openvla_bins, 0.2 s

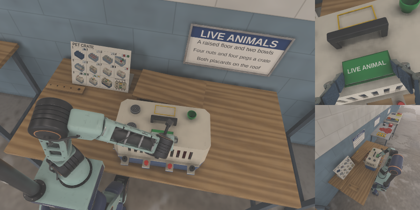R 20 152 996, 2 4 100, 99 13 -3, 99. Base. Camera 1192, 5 -58 -81

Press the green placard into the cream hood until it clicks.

128 127 126 128 128 128 163 128 128 128
